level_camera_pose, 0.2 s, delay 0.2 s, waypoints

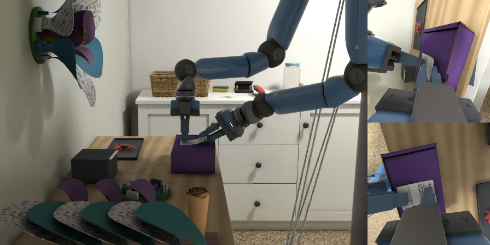R 2 387 1527, -2 97 -26, -100 0 5, 0. L 67 382 1520, -82 52 25, 53 85 -3, 13. Base. Camera 1253, 0 21 98, 100 0 0
R501597632498597474400500505000 L517596630418552525553585497013 B500500500

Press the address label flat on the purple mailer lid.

R500598632498596474400500505000 L516595630
